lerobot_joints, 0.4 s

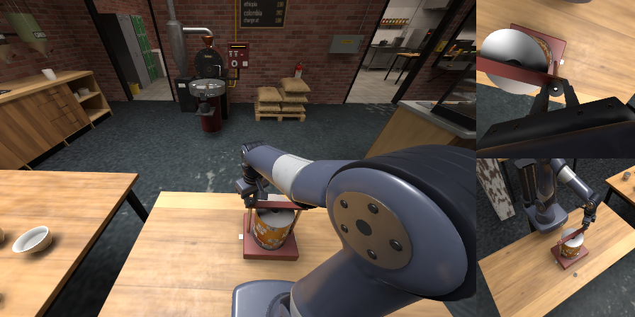R joints -20 12 102 0 67 167, 381 119 311, 0 0 -100, -55 84 0, 29. Torso joints 539. Base. Camera 26 157 814, 77 2 -64, 3 -100 0
{"j1.pos": -20.2, "j2.pos": 12.0, "j3.pos": 101.6, "j4.pos": 0.0, "j5.pos": 66.5, "j6.pos": 166.9, "grip.pos": 26, "t1.pos": 539.1, "forward.pos": 0.0, "left.pos": 0.0, "turn_left.pos": 0.0}

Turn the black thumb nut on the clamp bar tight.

{"j1.pos": -20.0, "j2.pos": 12.0, "j3.pos": 101.7, "j4.pos": 0.2, "j5.pos": 66.8, "j6.pos": 112.5, "grip.pos": 37, "t1.pos": 539.1, "forward.pos": 0.0, "left.pos": 0.1, "turn_left.pos": 0.0}
